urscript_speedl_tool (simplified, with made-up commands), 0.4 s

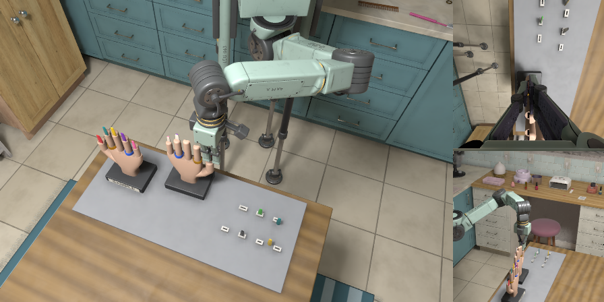R -28 745 504, 0 100 0, -33 0 -94, 2. Camera 919, 1 82 57, 100 -1 0

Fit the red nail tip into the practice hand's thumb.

speedl(in_tool([0.000, 0.000, 0.000, 0.00, 0.00, 0.00]), a=5)
rq_move(217)
